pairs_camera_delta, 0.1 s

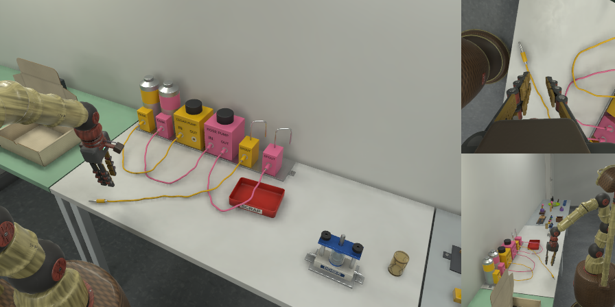R -408 76 1244, 2 65 76, 21 -74 63, 33. Base. Camera 954, 0 -78 -63

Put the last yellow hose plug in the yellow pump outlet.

position x=-25 y=+11 z=+0 rotation rx=-5.8 ry=-6.8 rz=-1.6
